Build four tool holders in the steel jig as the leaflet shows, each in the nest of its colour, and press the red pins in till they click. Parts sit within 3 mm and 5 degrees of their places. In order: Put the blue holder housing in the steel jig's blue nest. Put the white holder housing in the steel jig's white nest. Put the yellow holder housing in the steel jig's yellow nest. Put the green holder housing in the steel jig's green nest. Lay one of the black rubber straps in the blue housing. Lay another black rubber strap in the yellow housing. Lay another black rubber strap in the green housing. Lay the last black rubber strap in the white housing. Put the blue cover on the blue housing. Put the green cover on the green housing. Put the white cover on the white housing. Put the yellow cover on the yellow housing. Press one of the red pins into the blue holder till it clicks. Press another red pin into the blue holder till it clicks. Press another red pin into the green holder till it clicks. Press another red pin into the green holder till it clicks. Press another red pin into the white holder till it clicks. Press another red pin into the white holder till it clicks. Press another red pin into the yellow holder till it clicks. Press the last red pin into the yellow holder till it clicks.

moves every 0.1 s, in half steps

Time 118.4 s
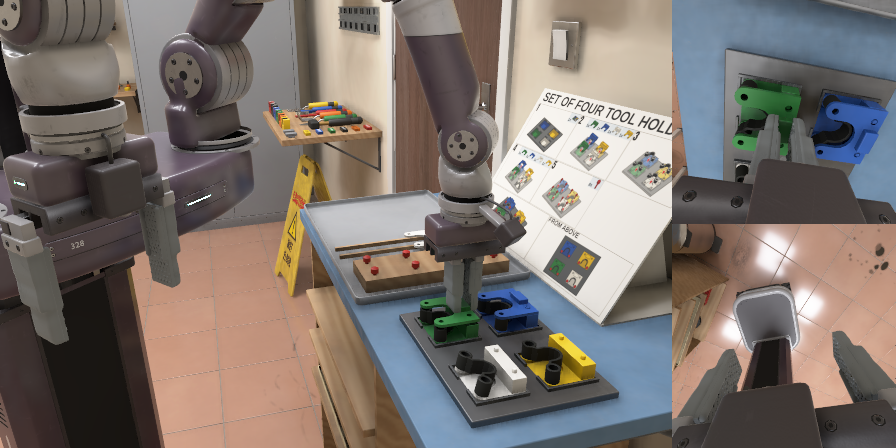C521 R455554350500600500441500419094e414446373 L541600423500600501597500523013e511480434

L497512500
hold
hold
hold
L499502502
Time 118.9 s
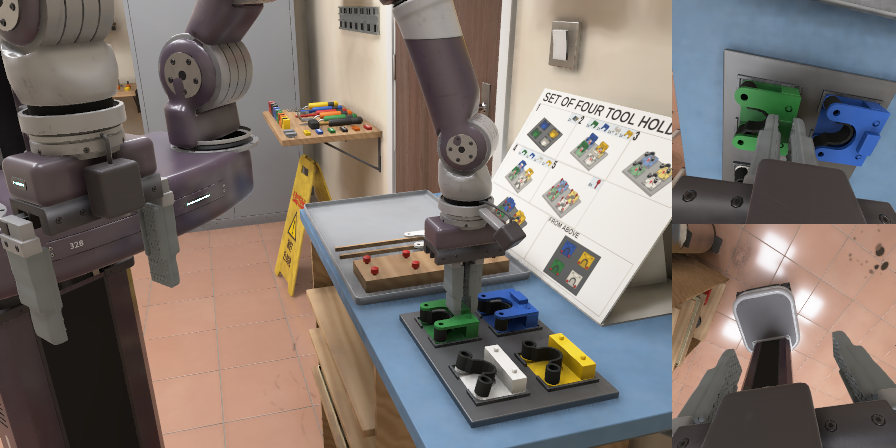C521 R455554350500600500441500419094e415446373 L541600423500600501597500523013e512481434

L499500502498500499512
hold
L497496500
L498478503
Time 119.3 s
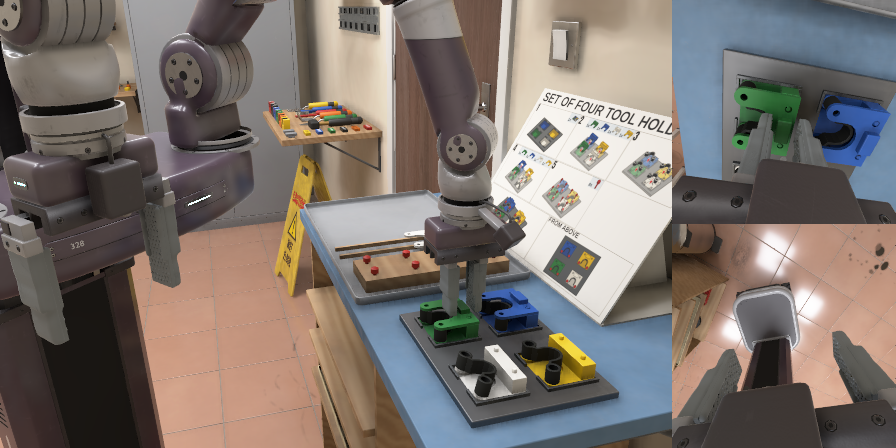C521 R455554350500600500441500419094e414446373 L541600423500600501597500523025e511480434

L498460513
L501456543
L502464576
L505476600
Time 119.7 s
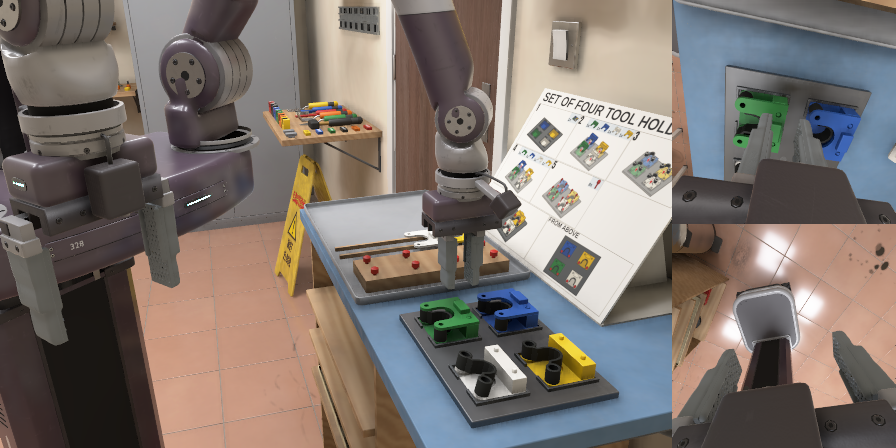C521 R455554350500600500441500419094e414446373 L541592431501600500597499523025e509474441

L504488611
L504494614
L504498614
L504498614502498501500
